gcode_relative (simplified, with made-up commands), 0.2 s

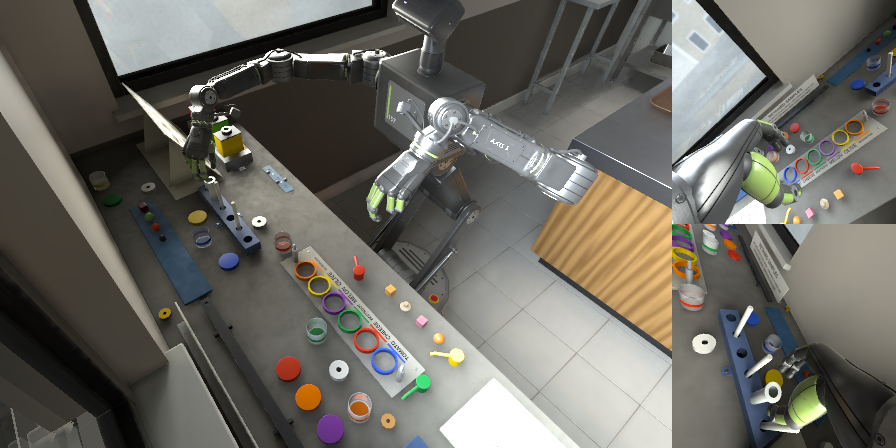R 654 -251 149, -1 -1 -100, 72 69 -1, 48, tips 15 16 125, 24 79 125, 6 78 125, -10 40 66, -21 39 59. L 425 329 347, -1 0 -100, -100 0 1, 58, tips 15 -11 124, 24 -83 125, 7 -83 125, -10 -40 66, -22 -39 60. Base. Camera 872 785 962, -38 -57 -73, -83 55 1

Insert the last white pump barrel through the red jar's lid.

T1 G91 G1 X0.0 Y-1.3 Z-3.2 A0.0 B0.0 C0.0 S47.9
T2 G91 G1 X-0.4 Y-0.9 Z0.4 A0.0 B0.0 C0.0 S57.8
